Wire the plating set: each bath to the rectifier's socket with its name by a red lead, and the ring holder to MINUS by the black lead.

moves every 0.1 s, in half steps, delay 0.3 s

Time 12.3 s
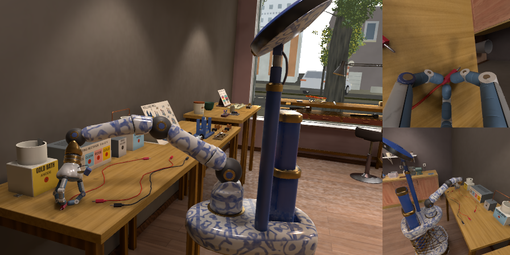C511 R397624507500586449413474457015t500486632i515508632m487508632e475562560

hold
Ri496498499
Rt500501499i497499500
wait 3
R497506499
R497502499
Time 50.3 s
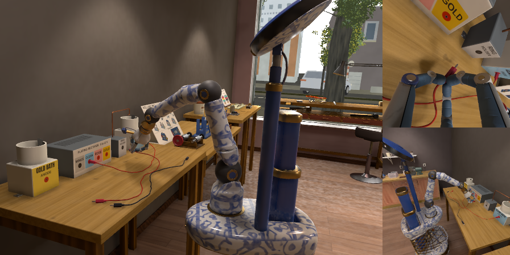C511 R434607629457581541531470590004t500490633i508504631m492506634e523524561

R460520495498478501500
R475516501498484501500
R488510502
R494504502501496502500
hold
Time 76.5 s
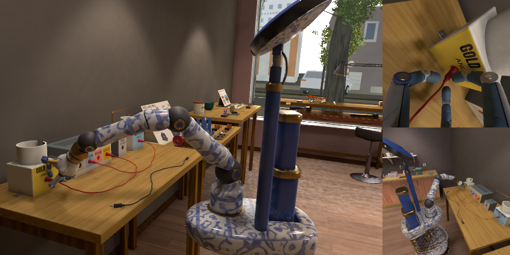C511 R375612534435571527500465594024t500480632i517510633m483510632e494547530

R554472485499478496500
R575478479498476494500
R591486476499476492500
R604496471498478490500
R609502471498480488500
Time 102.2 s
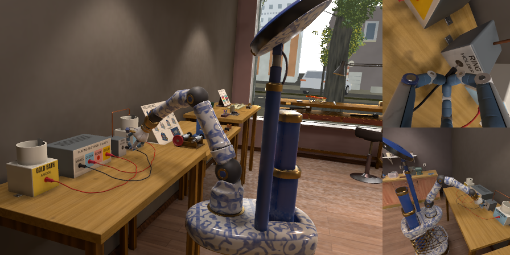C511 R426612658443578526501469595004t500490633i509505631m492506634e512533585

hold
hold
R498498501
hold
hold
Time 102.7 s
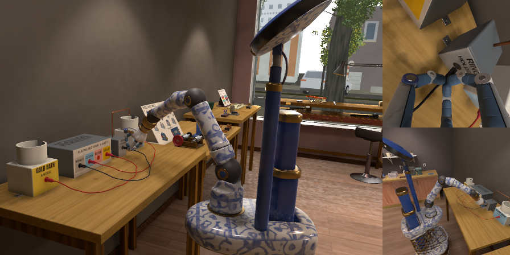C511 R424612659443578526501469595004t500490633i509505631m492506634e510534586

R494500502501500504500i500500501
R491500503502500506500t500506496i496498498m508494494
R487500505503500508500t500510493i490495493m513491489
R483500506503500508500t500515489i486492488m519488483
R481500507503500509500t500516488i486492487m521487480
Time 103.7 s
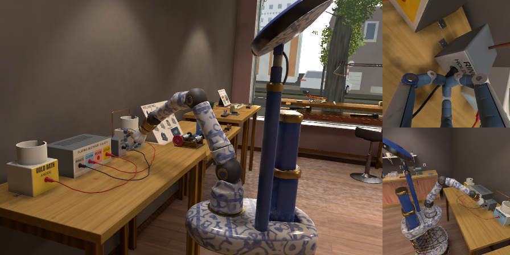C511 R421613660437573528503466594001t500490633i504503629m491506633e511535588

R485498505
R492498503
R500498500
R506500498
hold
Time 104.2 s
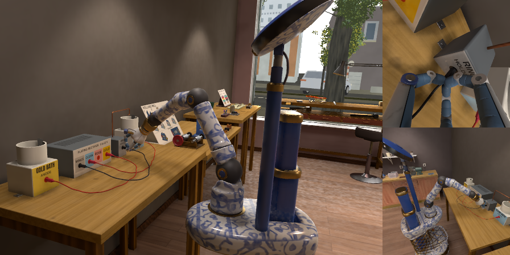C511 R421612660436571529503465594001t500490632i504502628m491505633e512534589

hold
Rt500515489i488493490m519487482
Rt500513490i490494491m517488484
R502498499
Rt500514490m518487484
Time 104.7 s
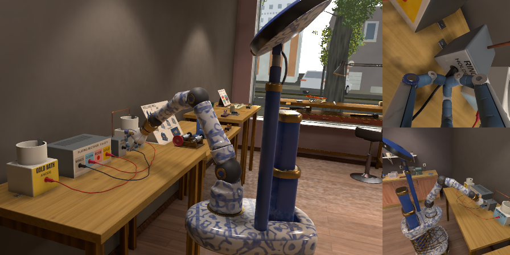C511 R422613660436571529504465594000t500491633i505503629m492507634e513534589

hold
Rt500511491i492495493m515489486
R502498499t500498496i504502498m502496493
Rt500483499i517509503m486505498
Rt500478501i521512503m481508499
Rt500480502m481510501
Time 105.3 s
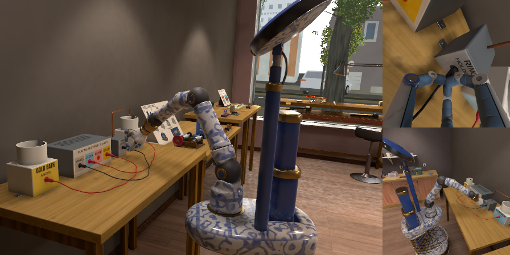C511 R422612660436571529504465594000t500491633i505503630m493507634e514534589

Rt500491501m490506501
Rt500498500m496502500
hold
R500498500t500501499i501501501
R502498499
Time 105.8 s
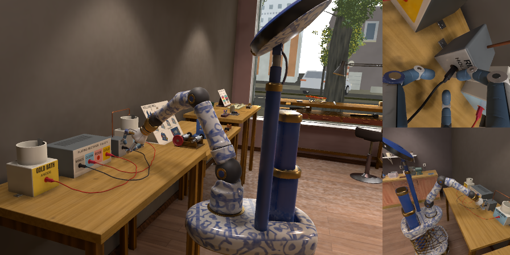C511 R422612660436571529504465594045t500468634i526515632m473515632e514533588

R508490497
R515478495
R528460490499500498500
R541446485497500492500
R550434480495498487500
R559428476491498482500
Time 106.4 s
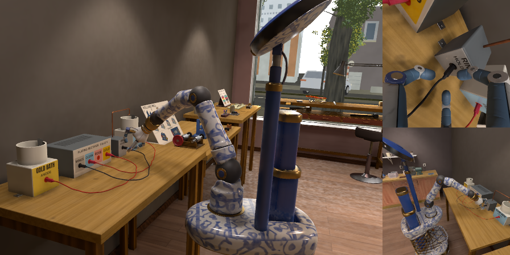C511 R424609659436571529504465594045t500469633i526515633m473515632e515532587

R567426478490500478500
R567426478489502476500
R557436481490502478500
R542454487492500484500
R526470490496500489500
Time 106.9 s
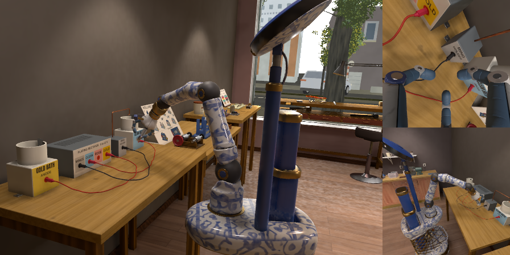C511 R440592653445580524499470596045t500469633i526515633m473515632e524526578

R513484495498500494500
hold
hold
R500500500
hold
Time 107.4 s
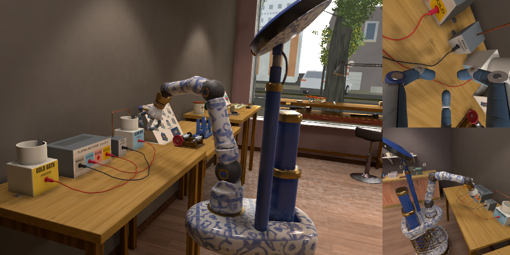C511 R448583650454586521497475597045t500469633i526515633m473515632e528524574

hold
hold
hold
hold
hold
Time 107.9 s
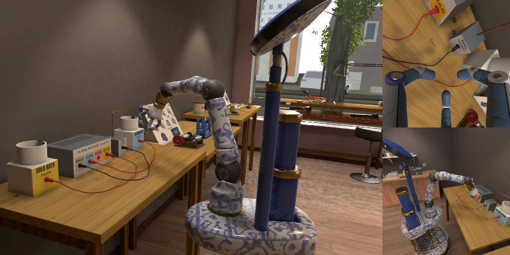C511 R448583650454586521497475597045t500469633i526515633m473515632e528524574

hold
hold
hold
hold
hold
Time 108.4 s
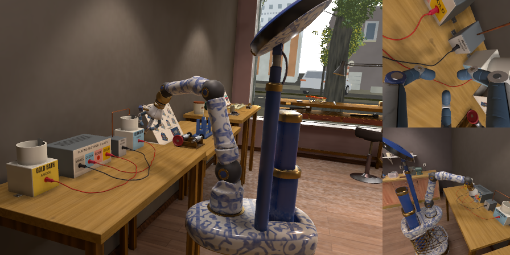C511 R448583650454586521497475597045t500469633i526515633m473515632e528524574

done
